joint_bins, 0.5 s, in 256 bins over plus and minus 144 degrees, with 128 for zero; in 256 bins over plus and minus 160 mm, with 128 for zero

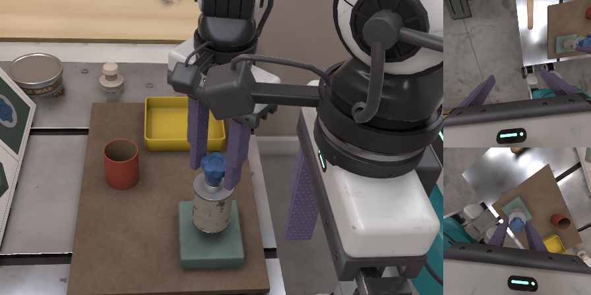R joints 103 18 -80 97 -76 101 -146, 405 -28 162, 0 1 -100, 74 -67 0, 46. L joints -13 138 43 102 140 -96 40, 357 259 304, 0 0 -100, 0 -100 0, 128. Torso joints 330. Base. Camera 478 494 685, -11 -73 -68, -99 9 7

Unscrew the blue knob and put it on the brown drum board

131 128 124 128 130 125 173 92 128 128 128 128 128 128 128 255 129 128 128 128
